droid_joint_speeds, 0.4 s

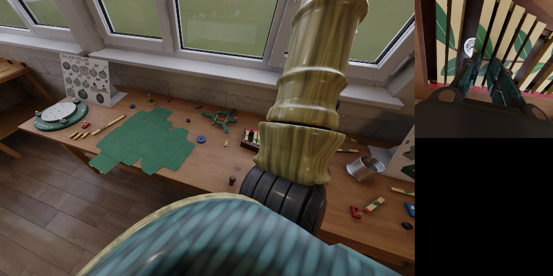R joints 154 37 -82 125 54 -25 109, 105 -747 798, -1 -1 -100, 89 45 -1, 25. Torso joints 549. Base. Head -46 49. Camera 104 -56 1394, 46 -47 -76, -72 -70 0

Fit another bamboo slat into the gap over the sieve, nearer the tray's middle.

[-0.04, -0.21, -0.02, 0.07, -0.11, -0.13, -0.03, 0.82, 0.000, 0.000, 0.000, 0.000, 0.00, 0.00]
